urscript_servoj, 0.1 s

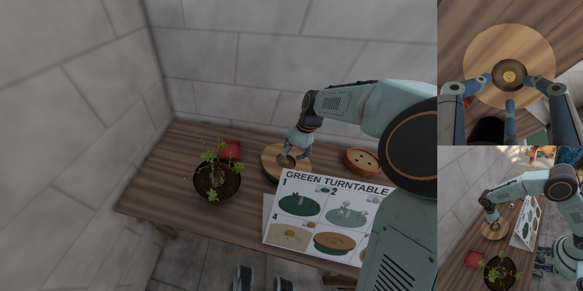R joints -5 24 87 -2 58 167, 521 43 130, 1 -1 -100, -95 -32 -1, 56, tips 0 -43 147, 28 16 147, -28 16 147. Torso joints 198. Base. Camera 52 231 644, 64 17 -75, 26 -96 0
servoj([-0.0852, 0.4222, 1.5153, -0.0264, 1.0147, 2.9113])
rq_move(154)
set_thumb([0.000, -0.043, 0.147])
set_index([0.028, 0.016, 0.147])
set_middle([-0.028, 0.016, 0.147])
set_torso([0.198])
set_base([0.000, 0.000, 0.0000])

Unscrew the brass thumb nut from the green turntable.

servoj([-0.0860, 0.4376, 1.5267, -0.0267, 0.9867, 2.9200])
rq_move(177)
set_thumb([0.000, -0.031, 0.147])
set_index([0.024, 0.014, 0.147])
set_middle([-0.024, 0.014, 0.147])
